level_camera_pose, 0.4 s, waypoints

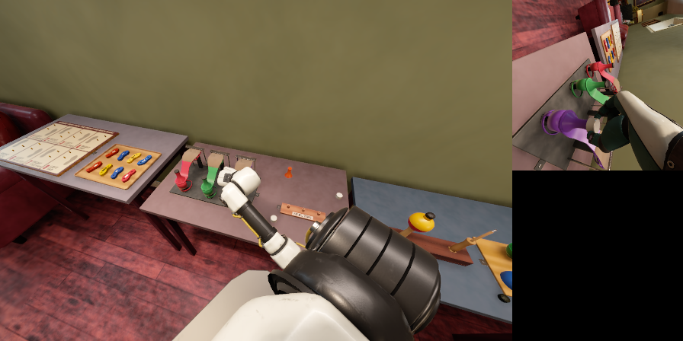R -102 591 484, 17 81 56, -96 0 28, 13, tips 16 27 124, 16 66 126, 7 45 63, -10 43 56, -22 42 51. Base. Head -44 46. Camera 758, 0 73 69, 100 0 0
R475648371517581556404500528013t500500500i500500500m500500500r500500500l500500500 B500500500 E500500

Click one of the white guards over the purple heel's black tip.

R475649371517581556404500528027t500489500i500512500m500499503r500499502l500499501
